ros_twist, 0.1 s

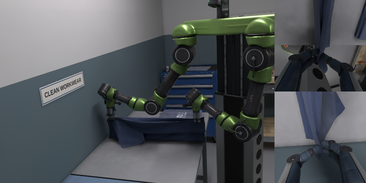R 278 -739 169, -3 -4 -100, 86 52 -4, 0, tips 0 -7 141, 12 9 144, -12 9 145. L -29 -234 169, -24 -14 -96, -82 -50 28, 0, tips 0 7 141, 12 -9 145, -12 -9 144. Base. Camera 1289 798 805, -61 -75 -25, -76 65 -9

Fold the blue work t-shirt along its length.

right_twist: {linear: {x: -0.057, y: -0.026, z: 0.069}, angular: {x: 0.00, y: 0.00, z: 0.00}}
right_gripper: {position: 0.000}
right_thumb: {thumb_x: 0.000, thumb_y: 0.000, thumb_z: 0.000}
right_index: {index_x: 0.000, index_y: 0.000, index_z: 0.000}
right_middle: {middle_x: 0.000, middle_y: 0.000, middle_z: 0.000}
left_twist: {linear: {x: -0.056, y: -0.031, z: 0.059}, angular: {x: -0.05, y: 0.09, z: -0.08}}
left_gripper: {position: 0.000}
left_thumb: {thumb_x: 0.000, thumb_y: 0.000, thumb_z: 0.000}
left_index: {index_x: 0.000, index_y: 0.000, index_z: 0.000}
left_middle: {middle_x: 0.000, middle_y: 0.000, middle_z: 0.000}
cmd_vel: {linear: {x: 0.000, y: 0.000}, angular: {z: 0.00}}
